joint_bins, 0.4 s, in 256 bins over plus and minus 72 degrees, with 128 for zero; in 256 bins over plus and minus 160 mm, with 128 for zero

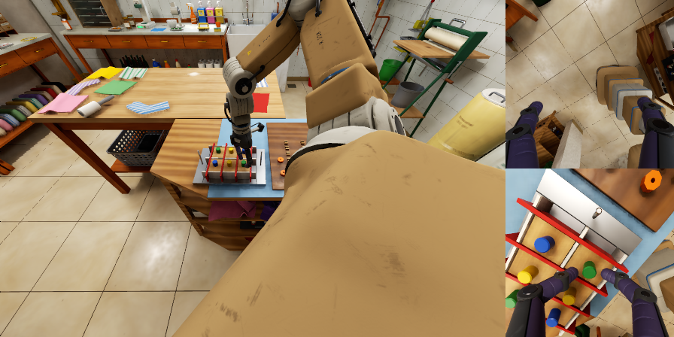R joints -46 126 17 117 -49 8 -12, 306 -432 83, -1 1 -100, -87 49 2, 30, tips 0 -24 146, 0 23 147. L joints -18 146 36 111 -69 49 -122, 331 336 340, 0 0 -100, 0 -100 0, 126, tips 0 75 146, 0 -74 147. Torso joints 581. Base. Head -60 50. Camera 55 -68 566, 32 -55 -77, -87 -50 0

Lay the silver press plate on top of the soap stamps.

160 115 114 134 110 135 133 62 128 128 128 128 128 128 128 128 128 128 128 128 128 255 128 128 128 128 128 128 128 128 128 128 128 128
